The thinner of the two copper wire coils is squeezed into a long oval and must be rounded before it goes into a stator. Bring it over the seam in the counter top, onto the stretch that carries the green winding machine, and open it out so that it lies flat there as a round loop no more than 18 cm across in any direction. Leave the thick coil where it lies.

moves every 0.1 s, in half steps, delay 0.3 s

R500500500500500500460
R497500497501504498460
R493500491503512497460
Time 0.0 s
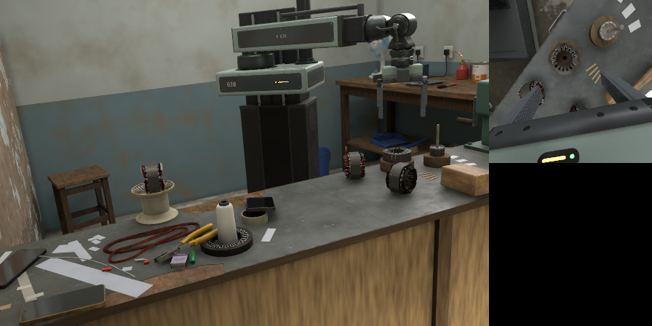C516 R615570582500600500597500476110e596503599

R487500484505522498460
R483500480508532497460
R481498477509536495460
R482498475509536493460
R480498474509536495479
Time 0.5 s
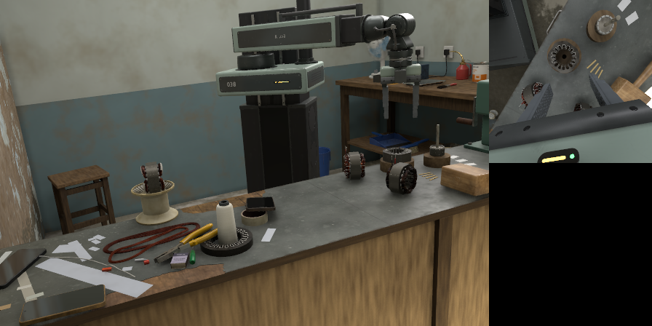C516 R613570580502600502593499465070e594503597

R480498474509538495500
R482496475509538495500
R480496474509536495500
R481496468509536495500
R483496463506536492500
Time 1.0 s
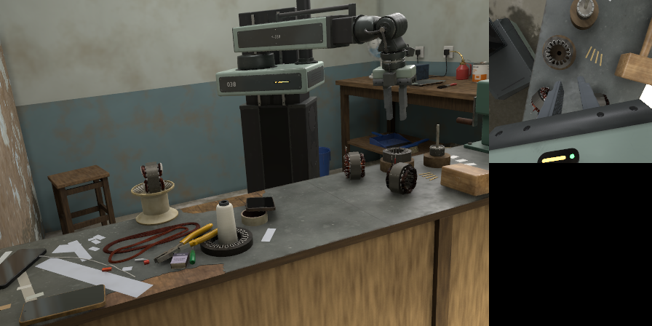C516 R608570574509599509578499437028e587503588

R484496456504536491500
R484494456504536491500
R486494455504536491500
R485494454504536491500
R485492454502536490500
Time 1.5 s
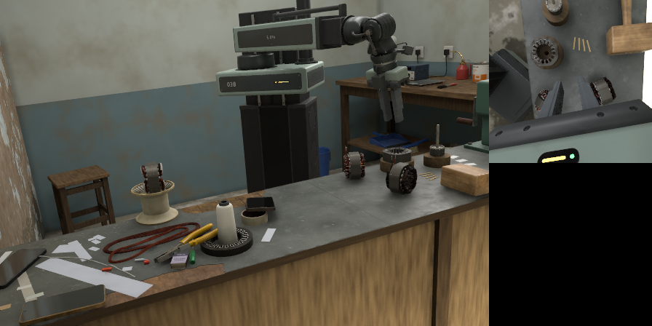C516 R603569564520597510549499413028e577503579

R485492454502538490500
R481492453502538490500
R477492447502536490500
R472492443500536489500
R467492440498536490500
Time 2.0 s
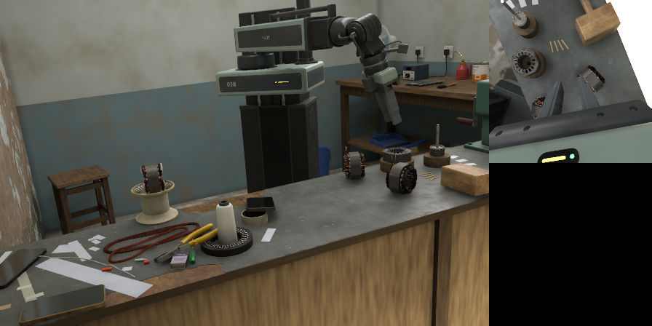C516 R599567551531595505517499401028e567503571

R464490437498536490500
R462490436498536490500
R460490435496536490500
R460488435496538490500
R461488434498538490500
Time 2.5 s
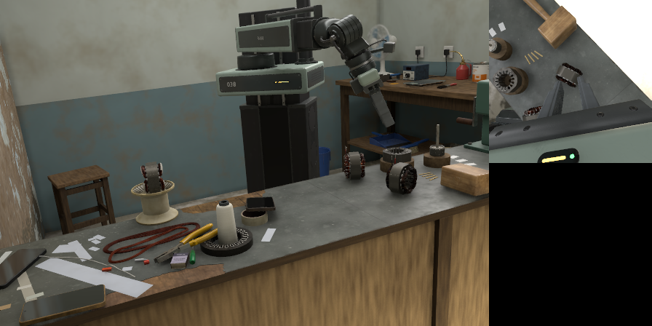C516 R590564535540591493483499401028e556503565

R461488434498536490500
R451488436495538491500
R437488439492538492500
R426486438492536494500
R422486437490536493500
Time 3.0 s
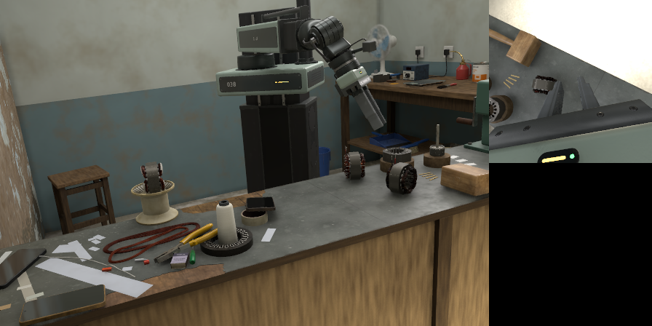C516 R579562518543587476451500413028e545503558

R421486436490538493500
R420486438492538494500
R420486438492538494500
R419484440492538494500
R416484443492538494500
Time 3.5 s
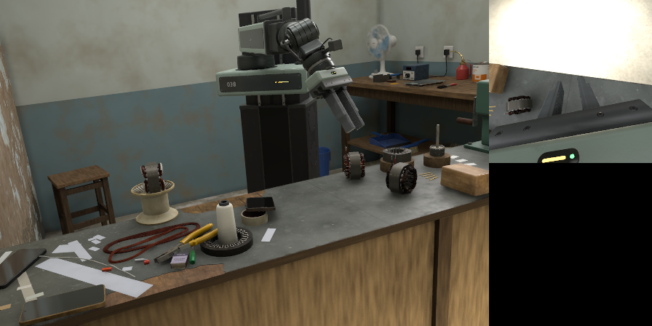C516 R559558501537582456424499435028e532503556

R413486450493536497500
R403490463494538498500
R392496478498538499500
R388498487499538502500
R385498490499538502500
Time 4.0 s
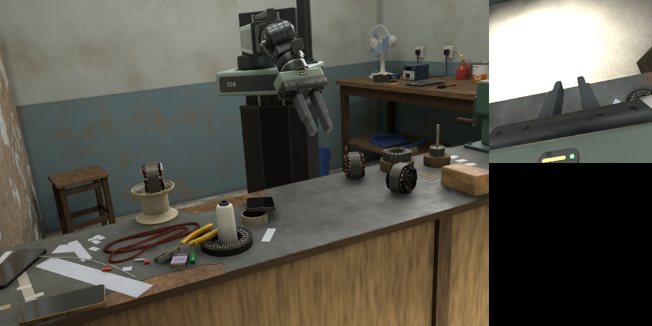C516 R539555488525577442408500461028e520503552

R383498490499540502500
R383500490499540502500
R385500490499538502500
R384500492500538500500
R384500503502540501500
